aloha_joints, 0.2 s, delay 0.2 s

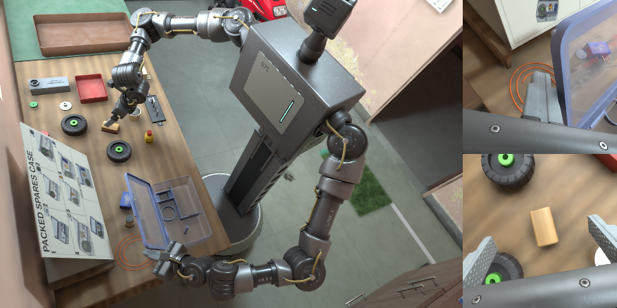R joints 48 53 -73 108 -84 -58 6, 465 -434 120, 35 -35 -87, -71 -70 0, 110. L joints 40 35 -51 81 -42 -2 -138, 615 152 150, 40 -71 -58, -87 -49 0, 0. Torso joints 873. Base. Camera 761 367 1169, -49 -32 -81, -78 57 26
[0.697, 0.616, -0.891, 1.405, -0.731, -0.040, -2.406, 0.00, 0.844, 0.928, -1.270, 1.882, -1.458, -1.007, 0.105, 1.00, 0.873, 0.000, 0.000, 0.000]

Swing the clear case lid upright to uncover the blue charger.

[0.661, 0.685, -0.864, 1.567, -0.745, -0.087, -2.329, 0.00, 0.843, 0.929, -1.269, 1.879, -1.454, -1.006, 0.100, 1.00, 0.873, 0.000, 0.000, 0.000]
